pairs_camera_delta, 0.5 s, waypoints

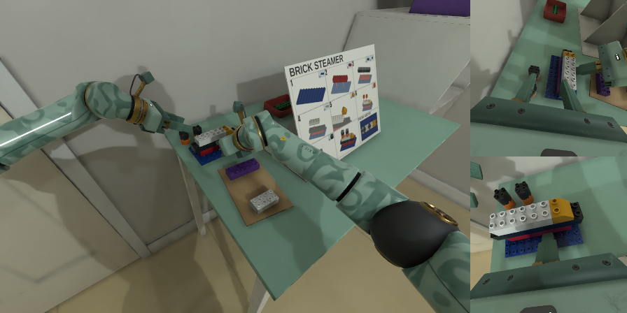R -29 -32 592, -41 11 91, 82 -39 42, 0. L -156 -98 558, 66 13 74, 57 55 -61, 49. Base. Camera 394, 0 -74 -67

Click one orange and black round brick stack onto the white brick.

R: position x=+2 y=+7 z=+6 rotation rx=-1.2 ry=+0.0 rz=-0.2 | L: position x=-51 y=+5 z=+17 rotation rx=+0.5 ry=+0.3 rz=-0.4 | base forward=+0 left=-1 turn_left=+0.1
